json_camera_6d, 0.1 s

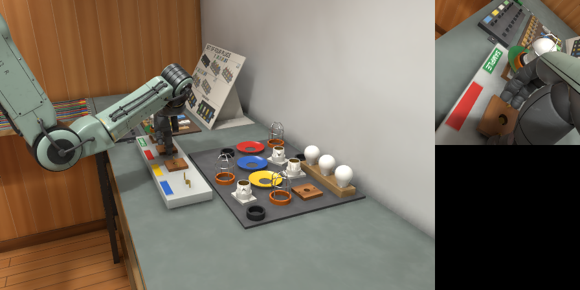R -161 0 1173, 3 92 39, -34 -36 87, 54, tips 20 18 149, 30 91 150, 8 91 150, -13 51 67. Base. Camera 512, -3 -92 -39
{"arm": {"position": [-0.161, 0.000, 1.173], "rotation": [-0.940, 0.160, -0.303, -0.341, -0.359, 0.869], "gripper": 0.054, "thumb": [0.020, 0.018, 0.149], "index": [0.030, 0.091, 0.150], "middle": [0.008, 0.091, 0.150], "ring": [-0.013, 0.051, 0.067]}, "base": [0.000, 0.000, 0.000]}

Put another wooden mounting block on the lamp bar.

{"arm": {"position": [-0.161, 0.004, 1.175], "rotation": [-0.939, 0.160, -0.303, -0.342, -0.358, 0.869], "gripper": 0.039, "thumb": [0.020, 0.027, 0.148], "index": [0.030, 0.087, 0.149], "middle": [0.008, 0.087, 0.149], "ring": [-0.013, 0.051, 0.067]}, "base": [0.000, 0.000, 0.000]}
